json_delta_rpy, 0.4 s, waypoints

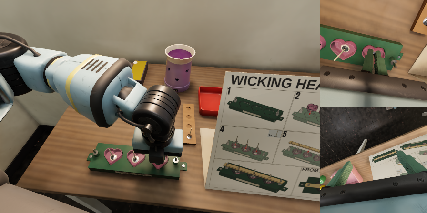R 302 -407 310, 0 0 -100, 0 100 0, 110. L 387 75 31, 1 0 -100, 18 -98 0, 7. Base. Head 16 48. Camera 211 22 452, 64 18 -74, 27 -96 0

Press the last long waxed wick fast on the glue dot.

{"left": {"position": {"x": 0.0, "y": -0.1, "z": 1.4}, "grip": 0.08}, "base": {"forward": 0.2, "left": 0.0, "turn_left": 0.0}}
